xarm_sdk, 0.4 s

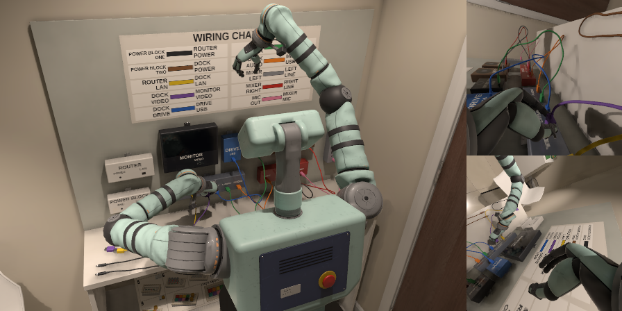R 525 -81 620, 45 -30 -84, 28 94 -19, 31, tips 13 17 105, 17 61 105, 4 61 105. L 587 56 123, 61 0 -79, -7 100 -5, 8, tips 13 -25 104, 13 -53 106, 6 -38 52. Base. Camera -511 346 921, 82 -30 -48, -34 -94 1
right.set_servo_cartesian([524.9, -80.9, 620.3, -167.6, 30.5, 170.1])
right.set_gripper_position(324)
right.move_thumb(12.8, 17.4, 104.7)
right.move_index(17.4, 60.8, 105.4)
right.move_middle(3.6, 60.7, 105.0)
left.set_servo_cartesian([587.1, 56.3, 123.1, -176.6, 37.7, -174.2])
left.set_gripper_position(84)
left.move_thumb(13.4, -24.7, 104.5)
left.move_index(13.2, -53.0, 105.8)
left.move_middle(5.8, -37.7, 52.4)
base.move(0.0, 0.0, 0.0)

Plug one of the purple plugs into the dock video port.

right.set_servo_cartesian([524.8, -80.8, 620.3, -167.6, 30.5, 170.1])
right.move_thumb(13.0, 16.8, 104.0)
right.move_index(17.5, 61.2, 105.8)
left.set_servo_cartesian([597.4, 57.2, 108.5, -178.2, 35.7, -177.1])
left.set_gripper_position(0)
left.move_thumb(14.4, -39.7, 100.5)
left.move_index(15.2, -38.0, 100.8)
left.move_middle(5.7, -37.8, 52.4)
